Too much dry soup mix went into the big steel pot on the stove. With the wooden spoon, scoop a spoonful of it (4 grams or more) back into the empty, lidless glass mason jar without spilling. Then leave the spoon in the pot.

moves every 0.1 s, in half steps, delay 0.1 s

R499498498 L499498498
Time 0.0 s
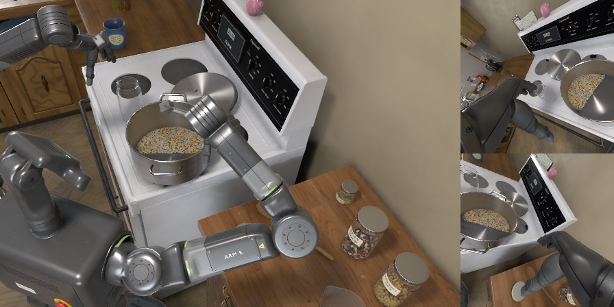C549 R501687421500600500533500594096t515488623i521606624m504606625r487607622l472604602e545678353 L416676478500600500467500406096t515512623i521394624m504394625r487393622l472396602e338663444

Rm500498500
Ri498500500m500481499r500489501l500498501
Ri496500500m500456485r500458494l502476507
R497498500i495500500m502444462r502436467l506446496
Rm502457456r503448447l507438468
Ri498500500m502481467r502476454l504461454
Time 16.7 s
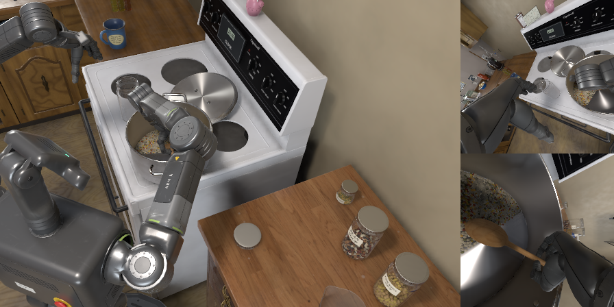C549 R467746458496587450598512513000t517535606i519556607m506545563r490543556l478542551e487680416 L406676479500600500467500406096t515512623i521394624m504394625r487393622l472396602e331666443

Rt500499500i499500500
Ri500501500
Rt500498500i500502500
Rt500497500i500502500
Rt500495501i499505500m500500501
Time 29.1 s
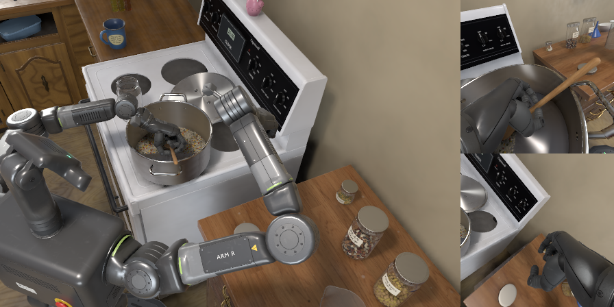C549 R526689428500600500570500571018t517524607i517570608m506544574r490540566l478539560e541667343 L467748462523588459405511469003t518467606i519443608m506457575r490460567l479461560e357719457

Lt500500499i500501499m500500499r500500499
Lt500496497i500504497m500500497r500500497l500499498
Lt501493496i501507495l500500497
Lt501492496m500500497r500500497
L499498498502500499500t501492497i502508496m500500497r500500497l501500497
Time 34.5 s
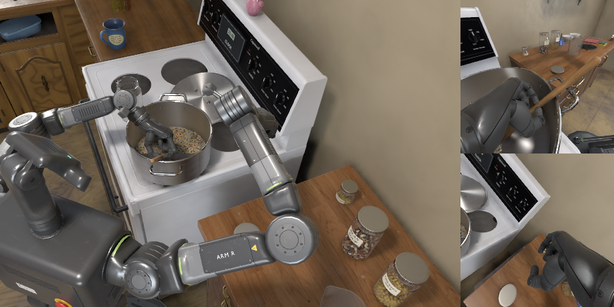C549 R526689428500600500570500571018t517524607i517570608m506544574r490540566l478539560e541667343 L459744454511582444401510496000t519465606i520445608m506455563r490457556l478458550e358723457

L502520536519500499500
L501520539518500497500
L502518540516500498500
L502518543514500499500
L502516543513500498500
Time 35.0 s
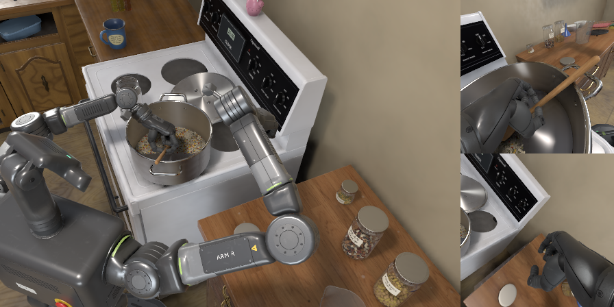C549 R526689428500600500570500571018t517524607i517570608m506544574r490540566l478539560e541667343 L460749465512590458401512498000t519465606i520445608m506455563r490457556l478458550e360722457

L501516546513500498500
L501514542512500499500t501493497i501509494
L500512534509500499500
L500508524506500498500
L500506517
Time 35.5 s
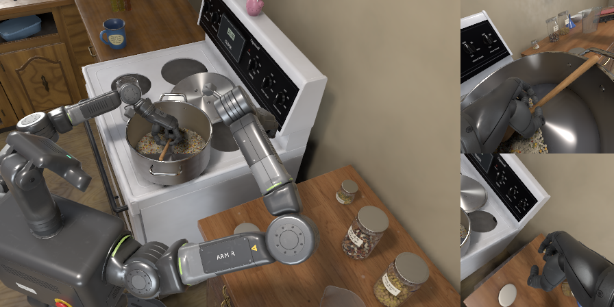C549 R526689428500600500570500571018t517524607i517570608m506544574r490540566l478539560e541667343 L461753476513594468401514500000t519466606i519445608m506455563r490457556l478458550e364722457

L497504510503500500500
L497502502
hold
hold
hold
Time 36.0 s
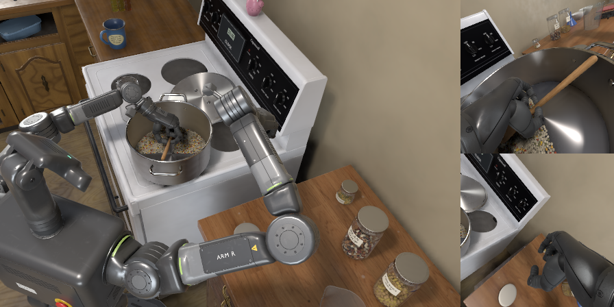C549 R526689427500600500570500571018t517524607i517570608m506544574r490540566l478539560e541667343 L462754478513594470401514500001t519466606i519445607m506455563r490457556l478458550e365722457

L497500502
L498500504
hold
hold
L497492502502498499500
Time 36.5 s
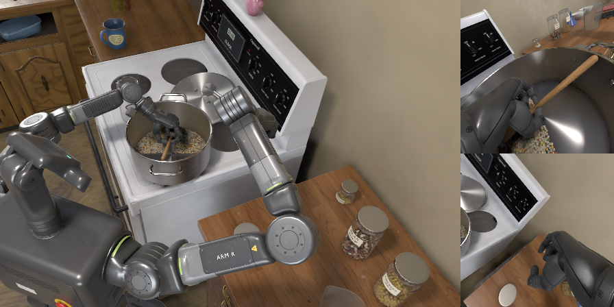C549 R526689427500600500570500571018t517524607i517570608m506544574r490540566l478539560e541667343 L462754479513594470401514500001t520466606i519445607m506455563r490457556l478458550e366722457

L496484498504498499500
L497470490513500498500
L499456481522500496500
L495448476529500496500
L494446475535500497500
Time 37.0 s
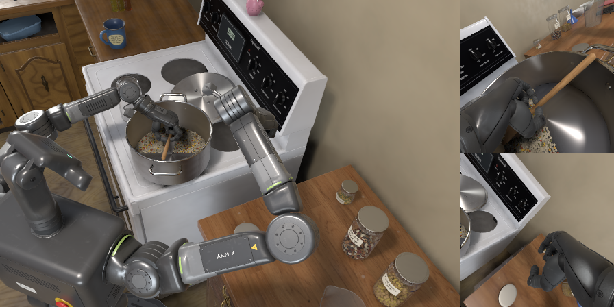C549 R526689428500600500570500571018t517524607i517570608m506544574r490540566l478539560e541667343 L462749478515597479401515501001t520466606i519445607m506455563r490457556l478458550e362720457

L496446478536500496500e471462504
R497498500 L494450482534500495500e472462503
L482456493529498496500t499492497
L469462508523492498500
L445468530512484499500
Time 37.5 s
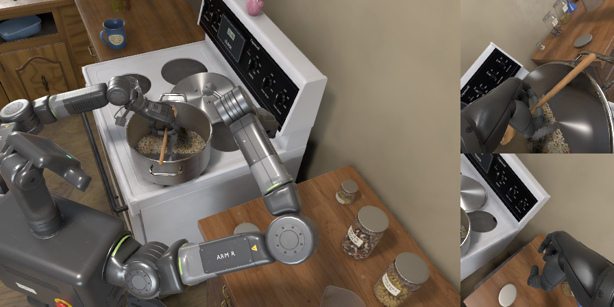C549 R527689428500600500570500571018t517524607i517570608m506544574r490540566l478539560e541667343 L460736474518598509402518505001t520466606i519445607m506455563r490457556l478458550e354711458

L424474548503478500500
L415476557497474500500
L414476558497474500500
L414478558497474500500e443488482
L417480556497474500500e444484481
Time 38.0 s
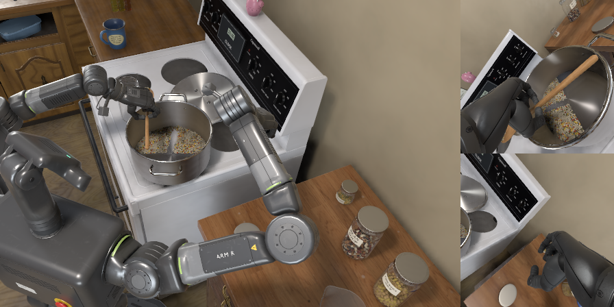C549 R526689428500600500570500571018t517524607i517570608m506544574r490540566l478539560e541667343 L442729487516597517403518486001t519466606i519445608m506455563r490457556l478458550e339708456

L436484544497480500500
L457490529497486500500
L478490514
hold
L499498498501500502500
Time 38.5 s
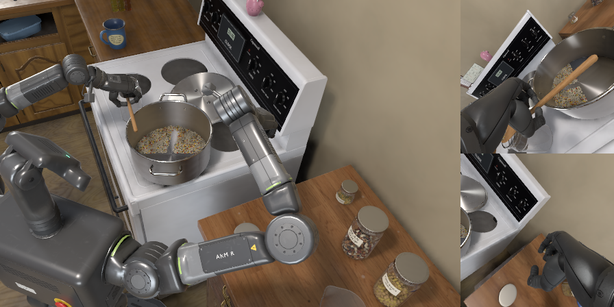C549 R526689428500600500570500571018t517524607i517570608m506544574r490540566l478539560e541667343 L427726497514598517406518470001t519466606i519445608m506455563r490457556l478458550e330706452

hold
hold
hold
hold
hold
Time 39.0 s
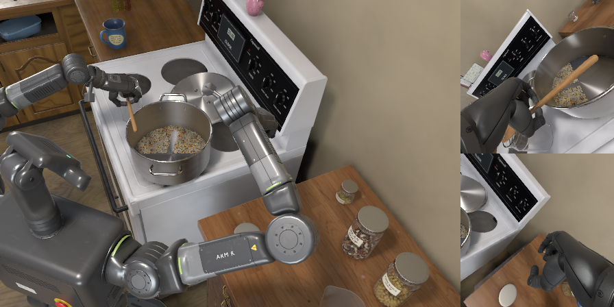C549 R526689428500600500570500571018t517524607i517570608m506544574r490540566l478539560e541667343 L427726497513598517406518470001t519466606i519445608m506455563r490457556l478458550e330705452

hold
hold
hold
hold
hold
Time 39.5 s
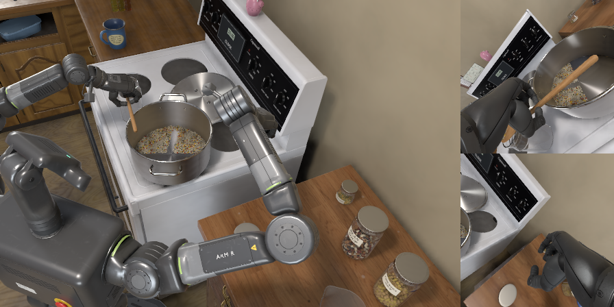C549 R526689428500600500570500571018t517524607i517570608m506544574r490540566l478539560e541667343 L427726497513598517406518470001t519466606i519445608m506455563r490457556l478458550e330705452

hold
hold
hold
hold
hold
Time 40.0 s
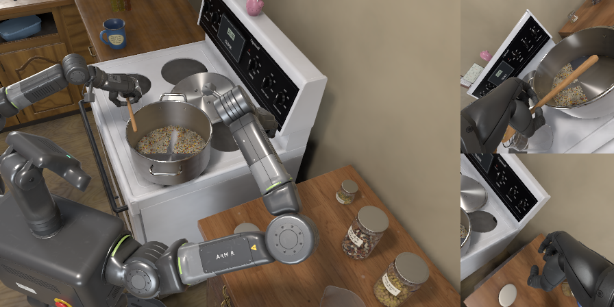C549 R526689428500600500570500571018t517524607i517570608m506544574r490540566l478539560e541667343 L427726497513598517406518470001t519466606i519445608m506455563r490457556l478458550e330705452

hold
hold
hold
hold
hold
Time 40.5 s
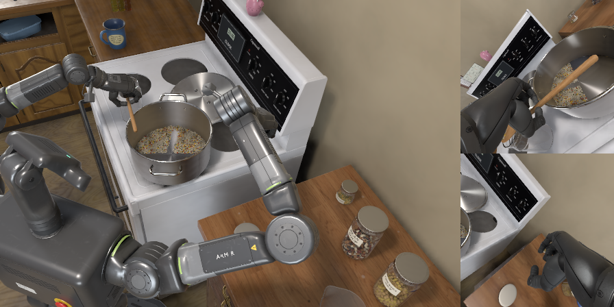C549 R526689428500600500570500571018t517524607i517570608m506544574r490540566l478539560e541667343 L427726497513598517406518470001t519466606i519445608m506455563r490457556l478458550e330705452

hold
hold
hold
hold
hold
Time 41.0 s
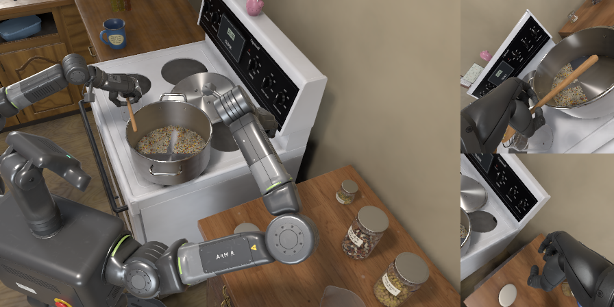C549 R526689428500600500570500571018t517524607i517570608m506544574r490540566l478539560e541667343 L427726497513598517406518470001t519466606i519445608m506455563r490457556l478458550e330705452

Lt499492496
hold
hold
hold
hold
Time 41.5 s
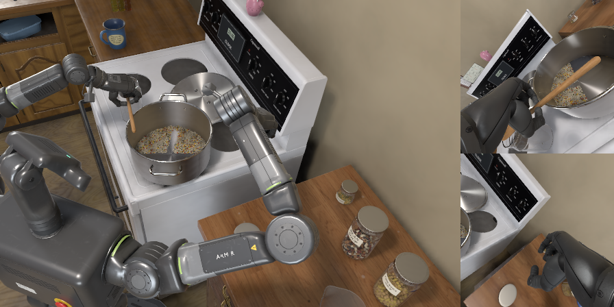C549 R526689428500600500570500571018t517524607i517570608m506544574r490540566l478539560e541667343 L427726497513598517406518470001t518466606i519445608m506455563r490457556l478458550e330705452

hold
hold
hold
hold
hold
